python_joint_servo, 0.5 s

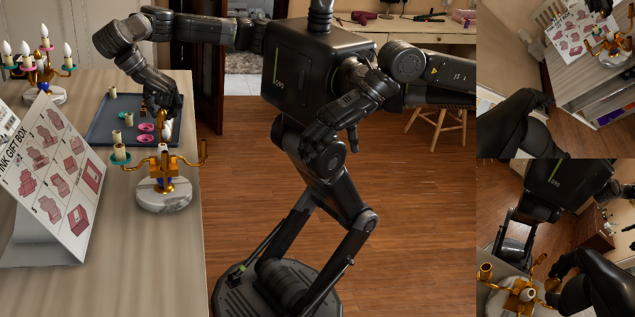R joints 98 23 -87 73 133 -102 -93, 425 -72 1126, 0 0 -100, -87 49 0, 21, tips 15 29 124, 24 64 125, 6 65 125, -10 42 56, -22 42 51. L joints 68 121 -38 140 117 -64 9, 237 343 1183, 0 0 -100, -94 33 -1, 96, tips 15 12 123, 21 -106 124, 4 -106 125, -13 -107 122, -28 -104 102. Torso joints 355. Base. Camera 857 911 1652, -48 -70 -52, -84 54 5
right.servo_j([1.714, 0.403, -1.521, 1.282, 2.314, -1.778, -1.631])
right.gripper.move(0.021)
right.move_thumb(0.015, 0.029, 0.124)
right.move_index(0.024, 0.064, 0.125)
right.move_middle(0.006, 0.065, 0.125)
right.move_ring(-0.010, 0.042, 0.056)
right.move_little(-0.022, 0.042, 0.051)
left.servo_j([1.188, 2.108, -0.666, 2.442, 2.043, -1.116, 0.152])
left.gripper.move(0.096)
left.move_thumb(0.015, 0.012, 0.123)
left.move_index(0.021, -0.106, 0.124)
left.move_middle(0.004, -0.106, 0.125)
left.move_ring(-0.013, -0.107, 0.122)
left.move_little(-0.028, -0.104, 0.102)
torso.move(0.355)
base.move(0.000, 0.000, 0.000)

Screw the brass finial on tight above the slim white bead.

right.servo_j([1.686, 0.410, -1.525, 1.293, 2.292, -1.760, -1.643])
right.gripper.move(0.006)
right.move_thumb(0.015, 0.039, 0.122)
right.move_index(0.022, 0.058, 0.123)
right.move_middle(0.006, 0.060, 0.123)
right.move_ring(-0.011, 0.042, 0.056)
right.move_little(-0.021, 0.042, 0.051)
